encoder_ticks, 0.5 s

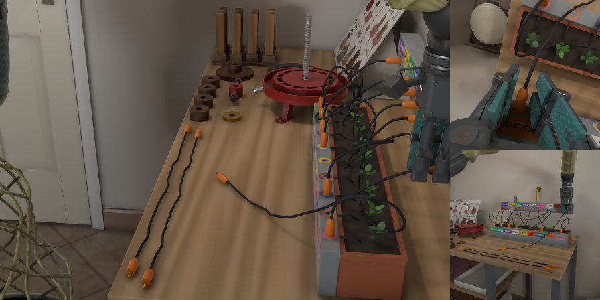R joints 122 35 17 66 -38 -62 13, 886 -539 219, -2 0 -100, 24 97 -1, 26. Torso joints 707. Base. Camera 494 -1295 642, 11 89 -45, 99 -12 0
3440,2444,2241,2801,1613,1340,2198,26,707,0,0,2048

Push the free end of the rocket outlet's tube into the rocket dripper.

3507,2445,2231,2851,1604,1318,2169,29,707,0,0,2048
